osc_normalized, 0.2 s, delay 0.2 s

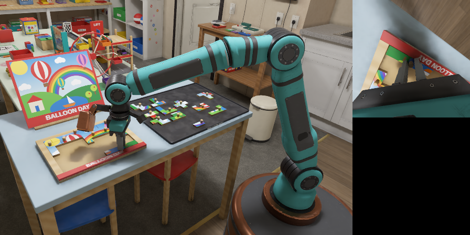R 188 762 813, 0 0 -100, -92 38 0, 18. Camera -649 838 1422, 82 -28 -50, -29 -96 6

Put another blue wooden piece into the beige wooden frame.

[0.012, -0.021, 0.121, 0.000, 0.000, 0.000, 0.68]
